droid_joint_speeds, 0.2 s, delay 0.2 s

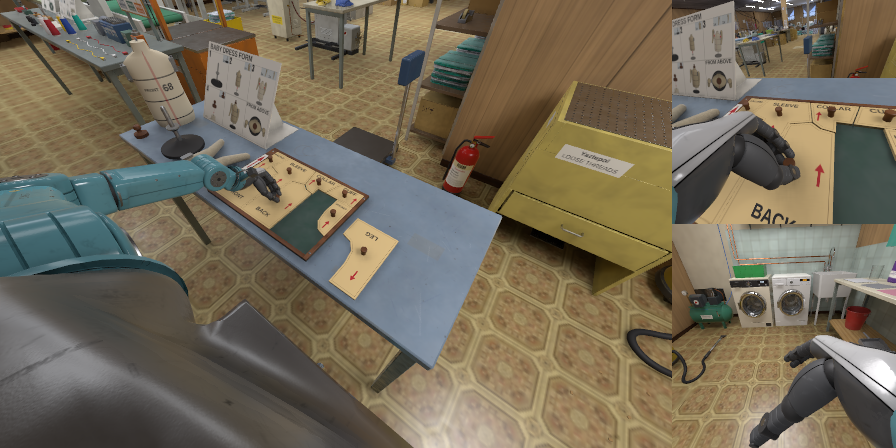R joints -23 0 -18 144 120 97 -58, 294 -311 89, 64 -18 -75, -33 -94 -6, 96, tips 15 -12 123, 21 106 124, 4 106 125. L joints -15 71 0 89 68 -25 53, 451 532 32, 28 -43 -86, -76 -64 7, 10, tips 16 -32 125, 21 -58 125, 4 -57 125. Torso joints 314. Base. Head 38 50. Camera 126 47 565, 50 39 -77, 61 -79 0

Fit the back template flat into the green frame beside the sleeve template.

[0.00, 0.00, 0.00, 0.00, 0.00, 0.00, 0.00, 0.00, 0.000, 0.000, 0.000, 0.000, 0.000, 0.000, 0.000, 0.000, 0.000, 0.00, 0.00, 0.00, 0.00, 0.00, 0.00, 0.00, 0.77, 0.000, 0.020, 0.000, 0.000, -0.027, -0.001, 0.000, -0.028, -0.001, 0.000, 0.000, 0.000, 0.00, 0.00, 0.00]
